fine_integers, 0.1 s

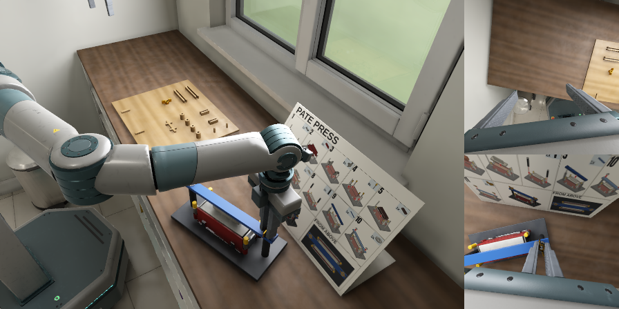R 333 -886 129, 0 0 -100, -34 -94 0, 16. L 676 256 292, 0 0 -100, 0 -100 0, 128. Base. Camera -72 -1119 795, 56 48 -68, 65 -76 0
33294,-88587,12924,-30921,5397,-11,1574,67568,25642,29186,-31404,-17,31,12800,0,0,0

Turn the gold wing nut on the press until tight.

33337,-88623,12972,-31081,4314,10,5274,67563,25656,29185,-31414,-18,16,12800,3,3,0
